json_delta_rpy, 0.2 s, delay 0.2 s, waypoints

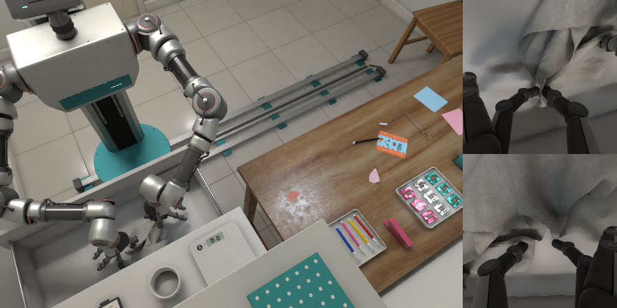R 614 -166 624, 0 1 -100, 0 -100 -1, 39, tips 0 -29 145, 23 101 131, 0 28 147, -23 102 129. L 568 -5 635, 5 -15 -99, -32 -94 13, 1, tips 0 11 145, 23 -99 132, 0 -7 144, -23 -99 132. Base. Camera 1050 36 1857, -42 25 -87, 50 87 1

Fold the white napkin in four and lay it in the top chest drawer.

{"right": {"position": {"x": -23.2, "y": 11.9, "z": 27.6}, "rotation": {"roll": 0.0, "pitch": 0.0, "yaw": -0.1}, "grip": 0.41, "thumb": {"thumb_x": 0.0, "thumb_y": -5.6, "thumb_z": 0.0}, "index": {"index_x": 0.0, "index_y": 2.7, "index_z": -2.6}, "middle": {"middle_x": 0.0, "middle_y": 4.9, "middle_z": -0.1}, "ring": {"ring_x": 0.0, "ring_y": 0.2, "ring_z": 0.6}}, "left": {"position": {"x": -0.4, "y": 0.0, "z": 0.2}, "rotation": {"roll": 0.3, "pitch": 0.6, "yaw": 0.1}, "grip": 0.00, "thumb": {"thumb_x": 0.0, "thumb_y": -3.9, "thumb_z": -1.4}, "index": {"index_x": 0.0, "index_y": 0.1, "index_z": 0.1}, "middle": {"middle_x": 0.0, "middle_y": 5.9, "middle_z": -3.4}, "ring": {"ring_x": 0.0, "ring_y": 0.1, "ring_z": 0.1}}, "base": {"forward": 0.0, "left": 0.3, "turn_left": 0.0}}
